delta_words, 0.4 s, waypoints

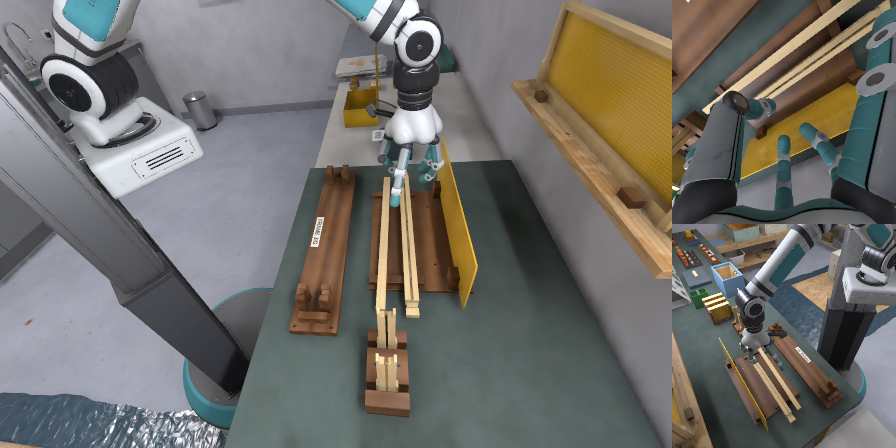R 111 388 537, 0 100 0, 99 0 -11, 42, tips 0 -29 146, 112 -37 129, 17 23 147, -17 24 147, -112 -37 129. Base. Camera 1445, -9 69 71, 99 13 0

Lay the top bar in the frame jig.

R down 98 open 1t500499500i501500500m500500500r500500500l499500500 B500500500
